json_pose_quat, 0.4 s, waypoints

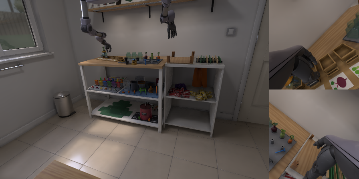R 354 -516 1130, 0 0 -100, 100 0 0, 96, tips 15 -12 123, 26 105 124, 5 106 125, -16 106 122, -40 102 103. L 472 313 977, 7 -2 -100, -96 26 -7, 22, tips 15 -28 124, 22 -65 125, 5 -65 125, -11 -40 66, -27 -38 59. Base. Camera -1231 -800 1206, 85 38 -37, 39 -92 -6
{"right": {"position": [0.354, -0.516, 1.130], "rotation": [0.001, -0.707, -0.707, 0.000], "gripper": 0.096, "thumb": [0.015, -0.012, 0.123], "index": [0.026, 0.105, 0.124], "middle": [0.005, 0.106, 0.125], "ring": [-0.016, 0.106, 0.122], "little": [-0.040, 0.102, 0.103]}, "left": {"position": [0.472, 0.313, 0.977], "rotation": [0.023, -0.608, 0.793, -0.028], "gripper": 0.022, "thumb": [0.015, -0.028, 0.124], "index": [0.022, -0.065, 0.125], "middle": [0.005, -0.065, 0.125], "ring": [-0.011, -0.040, 0.066], "little": [-0.027, -0.038, 0.059]}, "base": [0.000, 0.000, 0.000]}

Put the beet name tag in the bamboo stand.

{"right": {"position": [0.354, -0.517, 1.130], "rotation": [0.000, -0.707, -0.707, 0.000]}, "left": {"position": [0.472, 0.311, 0.976], "rotation": [0.022, -0.608, 0.793, -0.028], "thumb": [0.015, -0.029, 0.125], "middle": [0.005, -0.066, 0.126], "ring": [-0.012, -0.041, 0.065]}, "base": [-0.010, -0.044, 0.000]}
